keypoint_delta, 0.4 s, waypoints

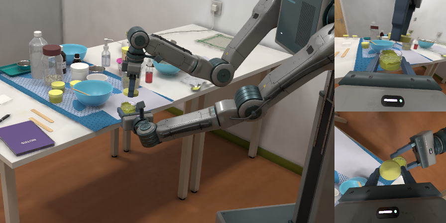R -92 720 1640, -9 100 -3, 2 -3 -100, 59. L -100 786 1610, -41 0 91, 91 0 41, 58. Camera 873, 3 44 90, 100 -6 0

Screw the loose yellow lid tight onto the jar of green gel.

R483515466519499497522504517 L501500501490500495508499503
